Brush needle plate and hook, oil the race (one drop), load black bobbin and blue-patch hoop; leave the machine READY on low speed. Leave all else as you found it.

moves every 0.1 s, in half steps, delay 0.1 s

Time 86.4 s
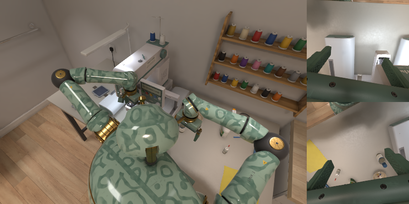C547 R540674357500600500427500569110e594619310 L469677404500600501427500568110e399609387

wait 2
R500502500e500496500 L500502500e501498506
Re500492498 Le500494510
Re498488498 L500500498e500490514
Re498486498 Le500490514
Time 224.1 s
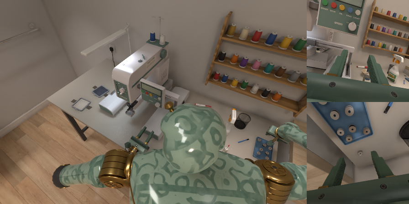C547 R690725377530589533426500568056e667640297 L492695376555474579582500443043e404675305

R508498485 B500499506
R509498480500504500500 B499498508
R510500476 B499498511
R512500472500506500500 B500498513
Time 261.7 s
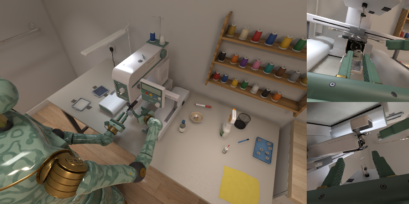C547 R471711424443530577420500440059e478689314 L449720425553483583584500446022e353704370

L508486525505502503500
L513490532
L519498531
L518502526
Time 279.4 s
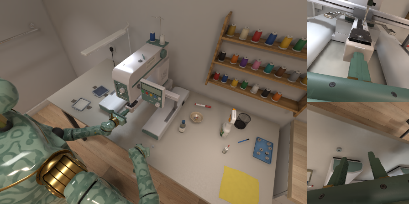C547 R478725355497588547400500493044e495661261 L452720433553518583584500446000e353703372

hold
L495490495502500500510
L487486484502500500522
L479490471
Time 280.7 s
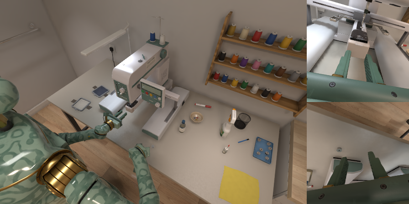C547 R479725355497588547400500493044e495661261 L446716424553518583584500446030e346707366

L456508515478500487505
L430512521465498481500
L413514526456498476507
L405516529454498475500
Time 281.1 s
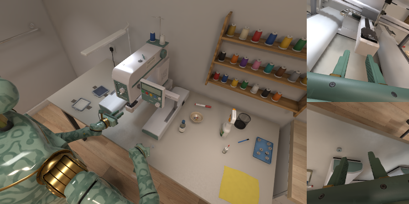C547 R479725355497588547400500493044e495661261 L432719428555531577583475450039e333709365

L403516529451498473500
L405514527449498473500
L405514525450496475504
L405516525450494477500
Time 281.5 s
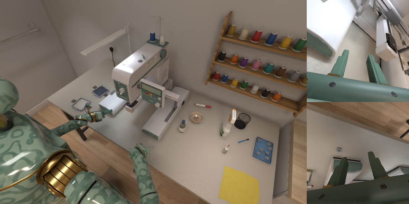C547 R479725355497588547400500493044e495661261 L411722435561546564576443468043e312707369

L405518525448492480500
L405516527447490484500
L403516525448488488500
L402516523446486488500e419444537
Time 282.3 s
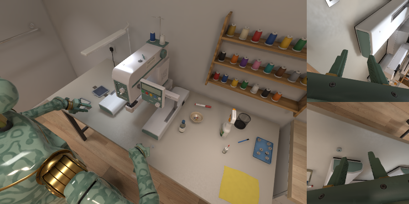C547 R479725355497588547400500493044e495661261 L367729446564571529560430540043e275683385

L402514523447480498500e458432531
L403512525448478502500e472440529
L400514524448478506500e484450529
L400512524449478508500e492462530
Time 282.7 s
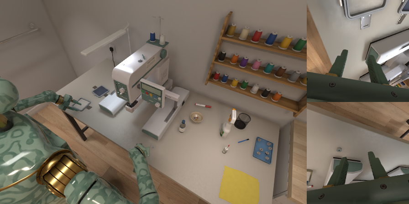C547 R479725355497588547400500493044e495661261 L344732452560579510550453573043e268669392

L402512523447476508500
L405512525449476508500
L411510524453480509500
L428508517463484508500
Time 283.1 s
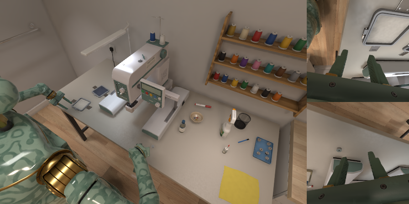C547 R479725355497588547400500493044e495661261 L325734457556582492538483591043e270665399

L451506512475488506500
L476504504486494504500
hold
hold
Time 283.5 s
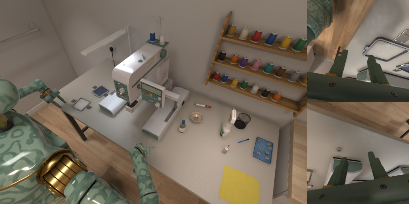C547 R479725355497588547400500493044e495661261 L316734459555582482531500595043e273666402

hold
hold
hold
B501501499
B504504495
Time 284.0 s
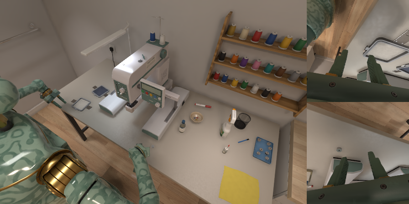C547 R479725355497588547400500493044e495661261 L316734459554582482531500595043e273666402

B509508490
B514512485
B518516480
B521519476
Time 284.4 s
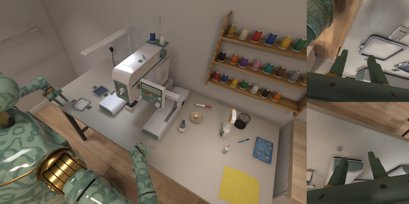C547 R479725358498588547400500497044e491661263 L321734467554582480534500594043e276666414

B525522473
B528524469
B530526467
B532527465
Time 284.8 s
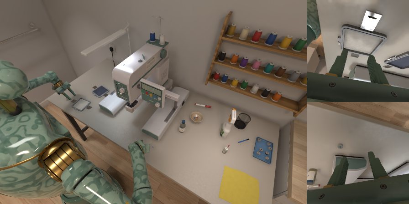C547 R480725363503588547400500505044e484661268 L332734486552582476543500590043e283666438

B533528464
B533528464
B532527465
B531526466
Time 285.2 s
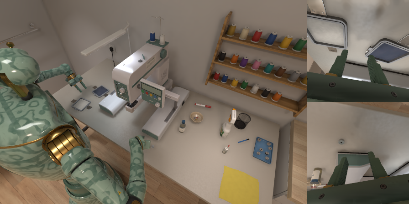C547 R483725370508588546402500518044e475661275 L351735511548582469554500584043e295666466

B529525468
B526523471
B522520475
B519517478
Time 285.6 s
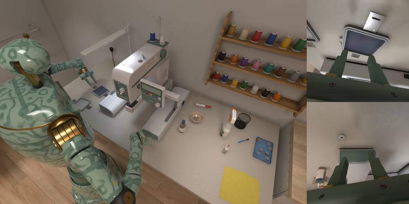C547 R485725376512588545404500527044e469661281 L367735528545582465561500579043e307666488

B515513483
B511509488
B506506493
hold
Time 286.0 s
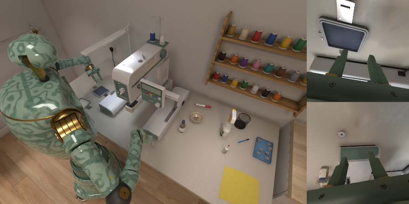C547 R487725378514588544405500531044e466661283 L375735534544582463564500577043e313666497

hold
hold
hold
hold
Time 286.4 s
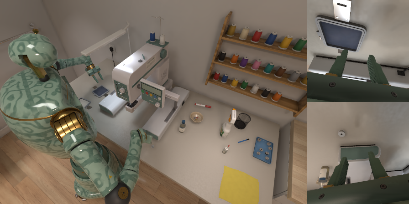C547 R486725377514588545405500531044e466661283 L374734534544582463564500577043e313666497

hold
hold
L506518499500500500493
L510538498500500500483
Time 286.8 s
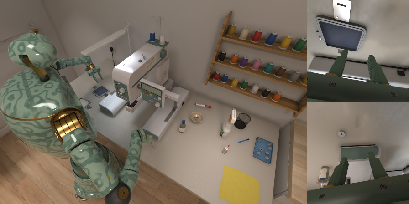C547 R486725377514588545405500531044e466661283 L374735534544582464564500577043e314667497

L514548498
L514550498502500502500
L510542498
L504532499
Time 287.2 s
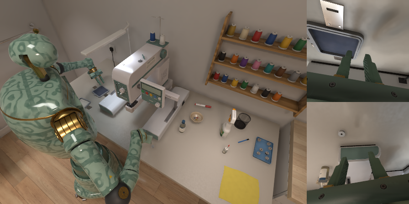C547 R486725377514588545405500531044e466661283 L377746534543582463564500576026e321674495

L500524500
L500518500500498500497
L500510500
hold
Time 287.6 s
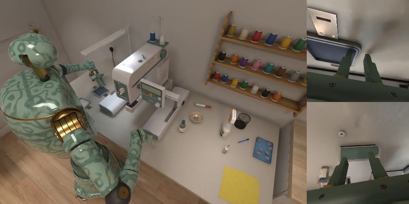C547 R486725377514588545405500531044e466661283 L378751534544582464564500577023e323676495

hold
L500500500502500500477
hold
hold
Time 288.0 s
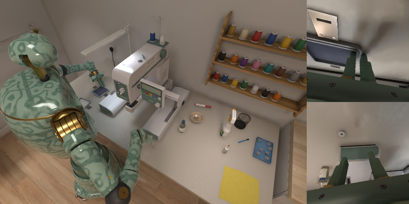C547 R486725377514588545405500531044e466661283 L378751534544583464564500577009e323676495

hold
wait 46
L498498498
L498488500
L500478500
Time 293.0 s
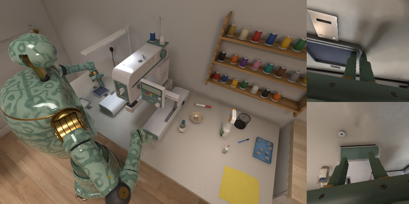C547 R486725377514588545405500531044e466661283 L378749534544583465564499577009e322676495

L500474500
L498476498498502500500
L498484498
hold
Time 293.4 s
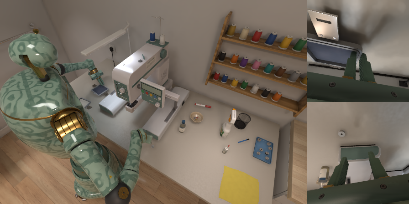C547 R486725377514588545405500531044e466661283 L377745534543583464564500577009e320673495

hold
hold
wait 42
L512478496500498500500
L525452492
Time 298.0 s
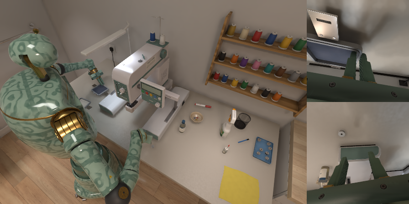C547 R486725377514588545405500531044e466661283 L379742533543583465564499577008e319672495

L539428488498496500500
L548412484
L554404484498496498500
L554404484498496498500
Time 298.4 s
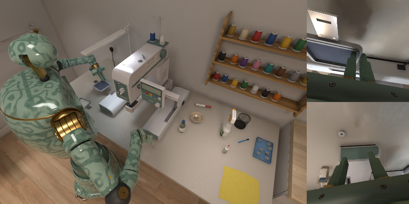C547 R486725377514588545405500531044e466661283 L390723530545583466561500579009e315665498

L552404484498496498500
L550408486
L541428488500498500500
L529448491
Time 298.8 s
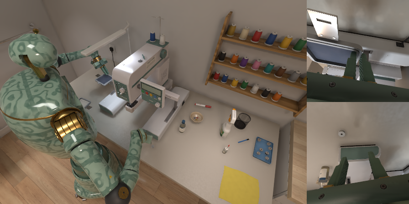C547 R486725377514588545405500531044e466661283 L400707527546582466559500580009e317659502

L514474496498498498500
hold
hold
hold
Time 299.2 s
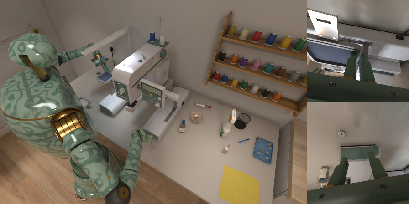C547 R486725377514588545405500531044e466661283 L402704527546582466559500581009e318658502

B499499500
B495493502
B489484505
B483475507
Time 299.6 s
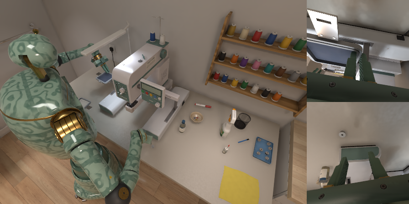C547 R486725375514589544405500530044e467661280 L401704524547582466558501581008e317658498

B480469508
B478467509
B478468510
L498498500500500500500 B481472509
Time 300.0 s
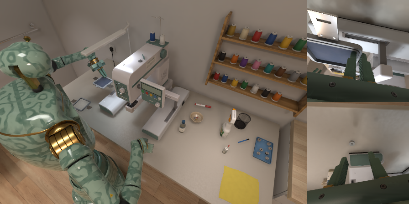C547 R488725359512588545404500527044e471661266 L397703505548582468555500583008e315658479

B485477507
B490485504
L500502502
hold
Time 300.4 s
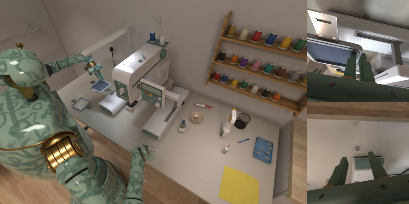C547 R488725353512588545403500526044e473661259 L396703499548582469555500584008e314658470

hold
hold
hold
hold
